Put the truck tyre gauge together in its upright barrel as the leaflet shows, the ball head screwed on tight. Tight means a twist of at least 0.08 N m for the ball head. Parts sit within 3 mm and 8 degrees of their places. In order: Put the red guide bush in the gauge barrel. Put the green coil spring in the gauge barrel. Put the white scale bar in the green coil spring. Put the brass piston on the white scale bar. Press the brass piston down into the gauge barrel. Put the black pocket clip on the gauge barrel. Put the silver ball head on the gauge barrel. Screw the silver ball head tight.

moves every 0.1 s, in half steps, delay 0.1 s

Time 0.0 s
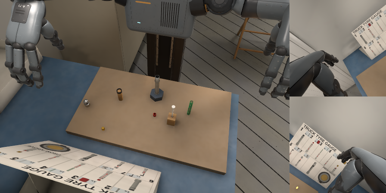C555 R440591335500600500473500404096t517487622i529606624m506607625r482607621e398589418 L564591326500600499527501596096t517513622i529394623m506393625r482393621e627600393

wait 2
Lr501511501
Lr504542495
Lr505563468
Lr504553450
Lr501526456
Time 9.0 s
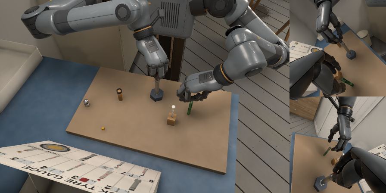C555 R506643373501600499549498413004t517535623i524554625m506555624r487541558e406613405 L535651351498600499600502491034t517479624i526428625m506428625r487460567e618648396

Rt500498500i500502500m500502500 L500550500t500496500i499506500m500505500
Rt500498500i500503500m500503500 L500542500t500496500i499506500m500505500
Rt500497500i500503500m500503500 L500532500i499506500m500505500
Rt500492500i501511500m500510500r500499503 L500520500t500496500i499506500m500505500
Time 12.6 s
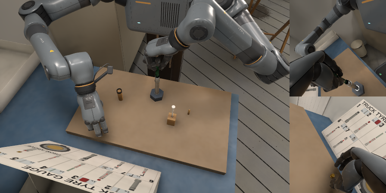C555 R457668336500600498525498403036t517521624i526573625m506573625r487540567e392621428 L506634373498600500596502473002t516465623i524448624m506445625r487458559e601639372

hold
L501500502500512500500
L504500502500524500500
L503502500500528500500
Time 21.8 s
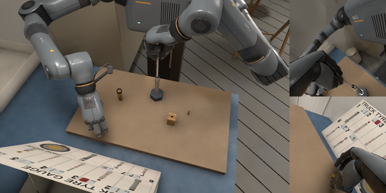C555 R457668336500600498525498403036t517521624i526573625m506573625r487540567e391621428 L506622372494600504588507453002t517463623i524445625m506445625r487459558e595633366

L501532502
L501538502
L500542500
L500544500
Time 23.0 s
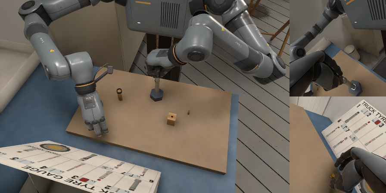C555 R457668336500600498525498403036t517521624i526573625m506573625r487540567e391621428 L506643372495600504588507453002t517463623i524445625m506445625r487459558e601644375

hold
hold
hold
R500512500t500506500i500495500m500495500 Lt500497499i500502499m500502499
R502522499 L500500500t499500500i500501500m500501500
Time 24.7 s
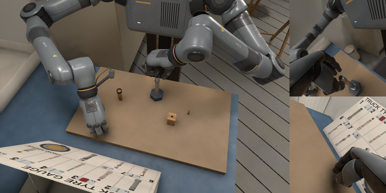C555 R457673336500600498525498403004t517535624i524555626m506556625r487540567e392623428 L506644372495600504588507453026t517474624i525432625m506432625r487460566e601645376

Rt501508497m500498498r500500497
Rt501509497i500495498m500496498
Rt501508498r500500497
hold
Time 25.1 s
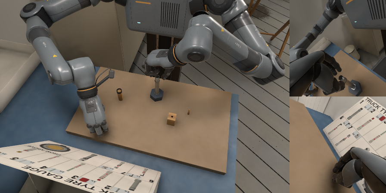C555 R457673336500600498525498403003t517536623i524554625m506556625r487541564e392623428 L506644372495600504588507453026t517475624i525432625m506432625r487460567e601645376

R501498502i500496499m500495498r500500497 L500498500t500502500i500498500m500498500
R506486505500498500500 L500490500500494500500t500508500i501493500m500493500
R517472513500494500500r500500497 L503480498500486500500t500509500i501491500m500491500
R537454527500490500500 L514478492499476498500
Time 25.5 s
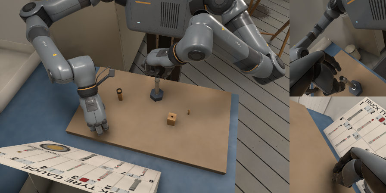C555 R458671337501600498526498404002t517536623i524553625m506556625r487541561e392623428 L506642372494600504590507456034t517479624i526428625m506428625r487460567e601644375

R555444541500490500500 L525480484499468498500
R568440552500488500500r500501499 L537480473500464500500
R570442551500488500500 L544482465500464500500e558462532
R557454540502490499500 L539486469499472498500e590398538
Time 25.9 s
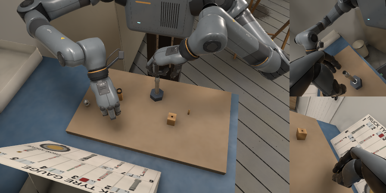C555 R470659346501600498534498406002t517536623i524553625m506556625r487541559e392619426 L512637367494600502598506479044t517483624i526423625m506423625r487460567e607642379

R541468529502494499500 L531490477499478498500e585374542
R533474525500494500500 L526490481500482500500e553414538
R532474526500494500500 L524492482500482500500e528462531
R545468534502492499500 L529492476500478500500e525470534
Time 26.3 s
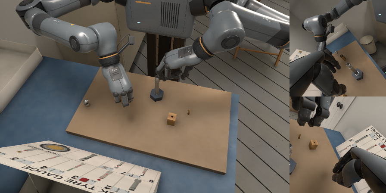C555 R480652353501600498539497408002t517536623i524553625m506556625r487541558e393616423 L519635362495600501600506496044t517483624i526423625m506423625r487460567e623622387

R563458545502490499500 L539490469500470500500e532456546
R575452554500488500500 L542488469500464500500
R576454556500488500500 L537490476497462500500e531388576
R571466552501492502500 L526494481497472500500e523386568
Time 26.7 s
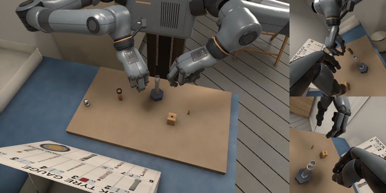C555 R493643363501600498546498411002t517536623i524553625m506556625r487541558e397613416 L527633355494600499598506519044t517483624i526423625m506423625r487460567e629615396

R560480548500496500500 L513496491
R546498536 L508496491
R529512519
R514514509
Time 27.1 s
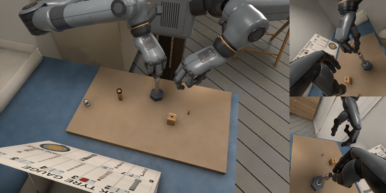C555 R505640372501600498549498413002t517536623i524553625m506556625r487541558e405610406 L530632353495600498596506527044t517484624i526423625m506423625r487460567e632601404

R504508505 L498500501
hold
hold
hold
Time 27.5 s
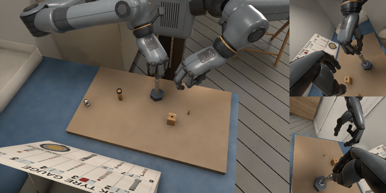C555 R506642373501600498549498413002t517536623i524553625m506556625r487541558e406611405 L530632353495600498596506527044t517484624i526423625m506423625r487460567e632601404

hold
R500502500e502510499
R500504500
R501506502
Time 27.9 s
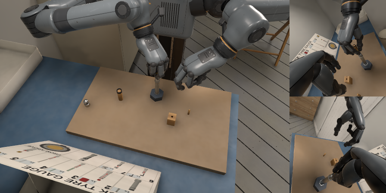C555 R506642373501600498549498413002t517536623i524553625m506556625r487541558e406612405 L530632353495600498596506527044t517484624i526423625m506423625r487460567e632601404

R501506502
hold
R500502500
R500502500
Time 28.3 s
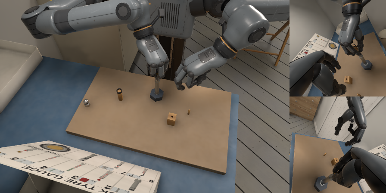C555 R507643373501600498549498413002t517536623i524553625m506556625r487541558e406613405 L530632353495600498596506527044t517484624i526423625m506423625r487460567e632601404

R500502500
R500502500
hold
hold
hold
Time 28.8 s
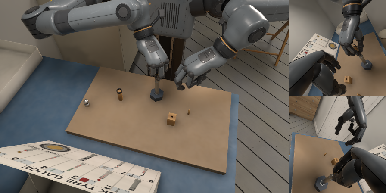C555 R507644373501600498549498413002t517536623i524553625m506556625r487541558e406613405 L530632353495600498596506527044t517484624i526423625m506423625r487460567e632601404

R500500500500498500500t500504499i500498499m500498499 L515496497500490500500
Rt500501500i500499500m500499500 L531490492500480500500
R500500500500498500500t500499500i500501500m500501500 L552482487502476499500
R500498500t500498500i500502500m500502500 L569476482500476497500e513552528
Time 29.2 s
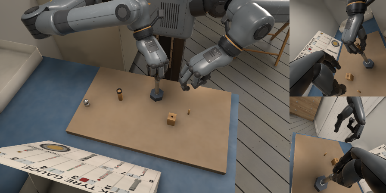C555 R506644373501600498550498413004t517535624i524554625m506556625r487541558e406613405 L535631352495600497593506536044t517484624i526423625m506423625r487460567e633607406

R500496500t500498500i500503500m500503500 L572476479499476498500e510548530
R498494501t500498500i500503500m500503500 L563478484500478500500
R496486501t500492500i501511500m500508500r500499503 L546484488502486499500
R490480500500498500500t500487500i501515500m500512500r500499505 L530488490
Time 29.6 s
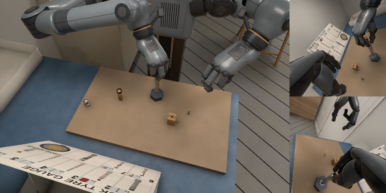C555 R506643373501600498550498413009t516533624i524557625m506560625r487541558e406613405 L549626348495600496586506551044t517484624i526423625m506423625r487460567e635618412

R470490497500496500500t500483500i502516500m500516500r500499506 L514494495
R445506496500496500500t500489500i501514500m500512500r500500505
R422520495500496500500
R409530495500496500500r500500502
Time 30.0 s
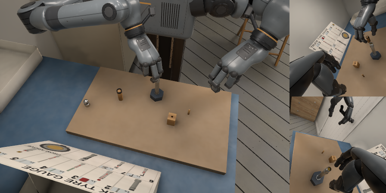C555 R498642372501600498552498415042t516517624i526575625m506576625r487540565e400613411 L552625347496600497585505552044t517484624i526423625m506423625r487460567e635619412

R405536493501496502500
R411540494501494502500
R424544494
R438544493500498500500
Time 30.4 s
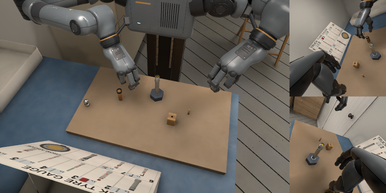C555 R478650371501600498555498417045t516516624i526578625m506577625r487540566e388614433 L552625347496600497585505552044t517484624i526423625m506423625r487460567e635619412

R459536495500498500500
R479528498
R492516499
hold
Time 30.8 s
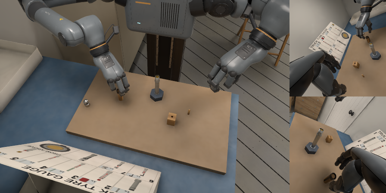C555 R471657370501600498556498417045t516516624i526578625m506577625r487540566e386614444 L552625347496600497585505552044t517484624i526423625m506423625r487460567e635619412

hold
hold
R501512502t500507500i499494500m500494500
R501522502
R500524500t500507500i499494500m500494500
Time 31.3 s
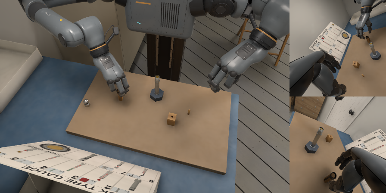C555 R470658370501600498556498417043t516517624i526577625m506576625r487540566e386615444 L552625347496600497585505552044t517484624i526423625m506423625r487460567e635619412

R500520500t500506500i499493500m500494500
R500512500t500505500i499493500m500494500
R500506500t500505500i499493500m500494500
Rt500505500i499493500m500494500
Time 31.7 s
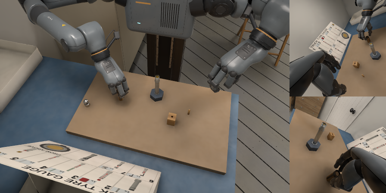C555 R471663370501600498556498417026t516525624i525568625m506568625r487540566e386616445 L552625347496600497585505552044t517484624i526423625m506423625r487460567e635619412

Rt500505500i499493500m500494500
Rt500506499i499493499m500494499
Rt500501499m500494499
Rt501505499m500498499
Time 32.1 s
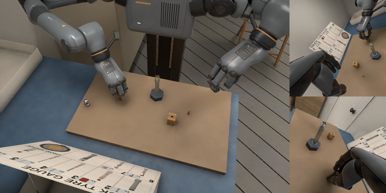C555 R471663370501600498556498417015t516530624i525560625m506562625r487540566e386616445 L552625347496600497585505552044t517484624i526423625m506423625r487460567e635619412

Rt501509498i500496498m500497498r500500497
Ri500496499
R500496500r500500497
R500482500t501505498i500497499m500498499r500500497
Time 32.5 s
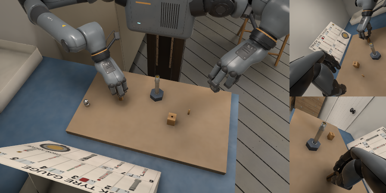C555 R471663370501600498556498417014t516530624i525560625m506561625r487540564e386616445 L552625347496600497585505552044t517484624i526423625m506423625r487460567e635619412

R503464500t501505499r500500497
R514450502m500497499r500501498
R530440503
R551434505
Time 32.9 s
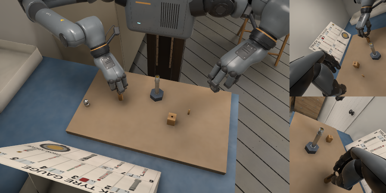C555 R472656370501600498556498417014t516530624i525560625m506561625r487541561e386614443 L552625347496600497585505552044t517484624i526423625m506423625r487460567e635619412

R568434505
R576436506
R579438506t501507498r500500499
R579444506
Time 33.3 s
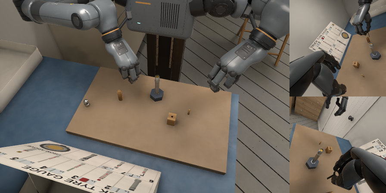C555 R485642371501600498556498417014t516530624i525560625m506561625r487541561e391612427 L552625347496600497585505552044t517484624i526423625m506423625r487460567e635619412

R578450508
R568464507i500496499r500501499
R555480507
R534500502499500498500t501505499i500497499
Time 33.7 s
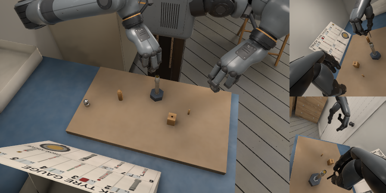C555 R501631373501600499556498417014t517530624i525560625m506561625r487541560e402607409 L552625347496600497585505552044t517484624i526423625m506423625r487460567e635619412

R518522501
R506544501r500499501
R501556502m500498499
R498548501
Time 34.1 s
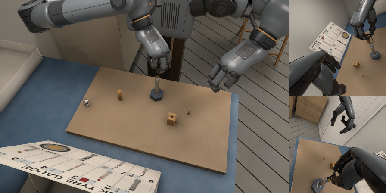C555 R507636373501600498556498417014t517530624i525560625m506561625r487542559e405608405 L552625347496600497585505552044t517484624i526423625m506423625r487460567e635619412

R498534501
R500518500
hold
hold
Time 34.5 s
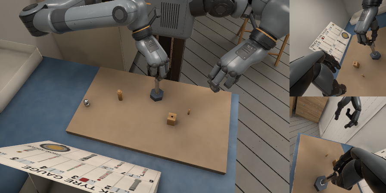C555 R506643373501600498556498417014t517530624i525560625m506561624r487541560e404612407 L552625347496600497585505552044t517484624i526423625m506423625r487460567e635619412

hold
R500502500500508500500
R499506498500514500500
R502506499500510500500
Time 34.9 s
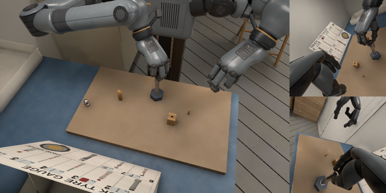C555 R506644373501600498553498415014t517530624i525560625m506561624r487541560e405611406 L552625347496600497585505552044t517484624i526423625m506423625r487460567e635619412

R500506500
R500506500500502500500
R500508500
R500512500
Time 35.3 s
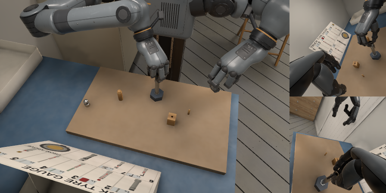C555 R507645373501600498550498413014t517530624i525560625m506561624r487541560e405612406 L552625347496600497585505552044t517484624i526423625m506423625r487460567e635619412

R498514501
R498514501
R500514500
R500512500
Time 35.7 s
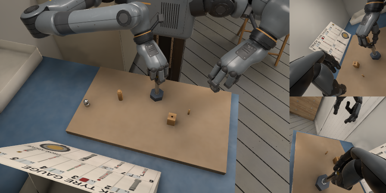C555 R506648373501600498550498413014t517530624i525560625m506561624r487541560e405613406 L552625347496600497585505552044t517484624i526423625m506423625r487460567e635619412

R500510500
R500506500
R500504500t500506499
hold
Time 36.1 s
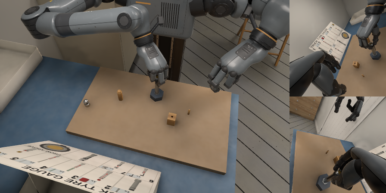C555 R507650373501600498550498413014t517530624i525560625m506561624r487541560e405614406 L552625347496600497585505552044t517484624i526423625m506423625r487460567e635619412

hold
hold
Rt500503499i500499500m500499500
Rt501500500i500499500m500499500
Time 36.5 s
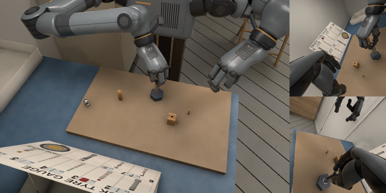C555 R507650373501600498550498413014t516530624i525560625m506561625r487541560e405614406 L552625347496600497585505552044t517484624i526423625m506423625r487460567e635619412

Rt500499500i500501500m500501500
Rt500498500i500502500m500502500
Rt500498500i500503500m500503500
Rt500497500i500503500m500503500
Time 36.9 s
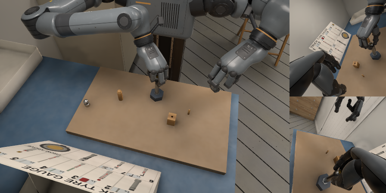C555 R507650373501600498550498413018t516528624i525562625m506563625r487541560e405614406 L552625347496600497585505552044t517484624i526423625m506423625r487460567e635619412

Rt500493500i501509500m500508500r500499502
Ri501509500m500508500r500499504
Rr500499505
Rt501498500r500500504
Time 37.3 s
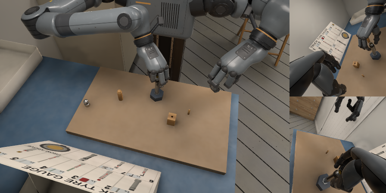C555 R507650373501600498550498413032t516522624i526570625m506571625r487540563e405614406 L552625347496600497585505552044t517484624i526423625m506423625r487460567e635619412

hold
hold
Rr500500501
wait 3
R500482500t500496500i500505500m500504500
R500464500t500492500i501508500m500508500
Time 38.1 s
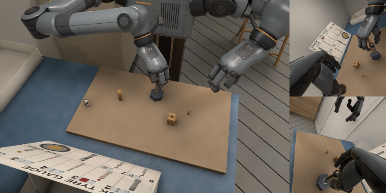C555 R507650373501600498550498413035t517521624i526572625m506572625r487540567e405614406 L552625347496600497585505552044t517484624i526423625m506423625r487460567e635619412

R497456500500502500500
R492460499500506500500
R469476495500510500500i500502500
R445492493501514502500
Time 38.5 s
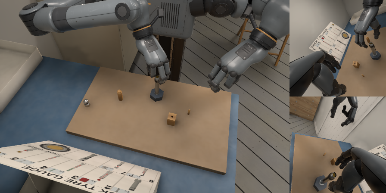C555 R506642373501600498548498412050t517514624i527579625m506580625r487540567e405610406 L552625347496600497585505552044t517484624i526423625m506423625r487460567e635619412

R423508490501514502500
R409518488500514500500
R403524487502516499500
R405528488501516502500
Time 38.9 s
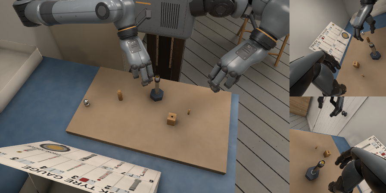C555 R490643370501600498539498408051t517513624i527580625m506580625r487540567e395609419 L552625347496600497585505552044t517484624i526423625m506423625r487460567e635619412

R406532487501514502500
R408534486501514502500
R408534486500516500500
R406536487500516500500
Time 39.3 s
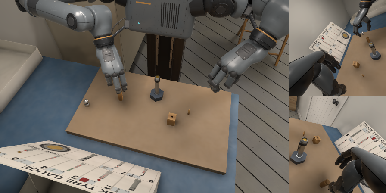C555 R469650368500600499528499404051t517513624i527580625m506580625r487540567e387608439 L552625347496600497585505552044t517484624i526423625m506423625r487460567e635619412

R406538487501514502500
R412536488501512502500
R422536488
R436532490
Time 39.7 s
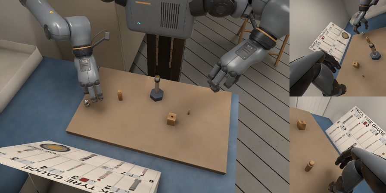C555 R449658365500600500518500402051t517513624i527580625m506580625r487540567e385603455 L552625347496600497585505552044t517484624i526423625m506423625r487460567e635619412

R452526493500502500500
R470520497
R487512499
R497504500
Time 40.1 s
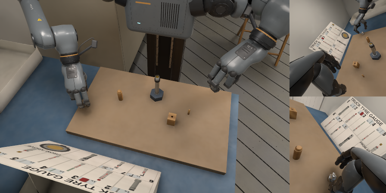C555 R439664363500600500516500401051t517513624i527580625m506580625r487540567e385601460 L552625347496600497585505552044t517484624i526423625m506423625r487460567e635619412

hold
hold
R500512500t500503500i500497500m500497500
R502524499t500506500i500495500m500494500
